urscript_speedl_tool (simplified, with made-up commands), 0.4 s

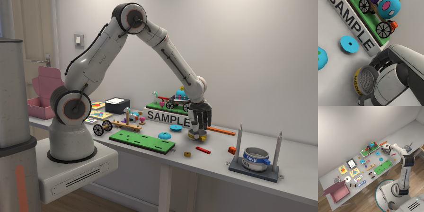R 217 498 1254, 17 99 -3, 19 0 98, 93, tips 21 9 177, 30 123 178, 5 124 179, -18 124 173, -39 121 155. Base. Camera 532, 1 28 96, 100 -5 0

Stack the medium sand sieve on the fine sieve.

speedl(in_tool([0.002, -0.001, 0.004, 0.00, 0.00, 0.00]), a=5)
rq_move(120)
set_thumb([0.002, 0.036, -0.001])
set_index([0.000, -0.016, -0.001])
set_middle([0.000, -0.010, -0.003])
set_ring([0.000, -0.011, 0.000])
set_little([0.000, -0.011, 0.001])
set_base([0.000, 0.000, 0.000])
